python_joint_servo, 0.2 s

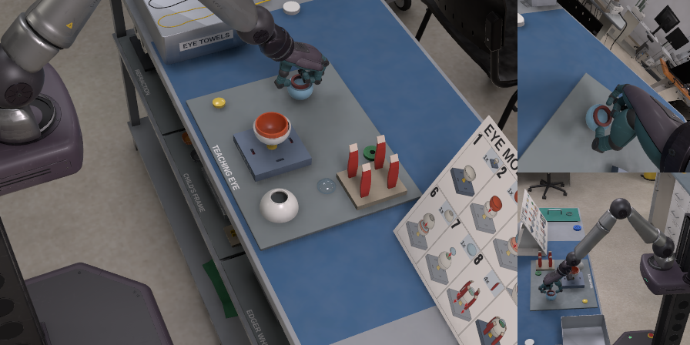R joints -4 49 -2 94 7 0 -4, 648 31 44, 0 0 -100, 100 -1 0, 30, tips 16 16 107, 16 78 107, 6 43 74, -10 40 66, -21 39 60. Torso joints 734. Base. Camera 33 -1201 1295, 26 61 -75, 92 -39 -1
arm.servo_j([-0.061, 0.847, -0.039, 1.648, 0.118, 0.002, -0.062])
arm.gripper.move(0.030)
arm.move_thumb(0.016, 0.016, 0.107)
arm.move_index(0.016, 0.078, 0.107)
arm.move_middle(0.006, 0.043, 0.074)
arm.move_ring(-0.010, 0.040, 0.066)
arm.move_little(-0.021, 0.039, 0.060)
torso.move(0.734)
base.move(0.000, 0.000, 0.000)

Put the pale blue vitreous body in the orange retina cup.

arm.servo_j([-0.063, 0.847, -0.041, 1.650, 0.119, 0.000, -0.061])
arm.move_index(0.016, 0.078, 0.108)
arm.move_middle(0.006, 0.043, 0.075)
arm.move_ring(-0.010, 0.040, 0.067)
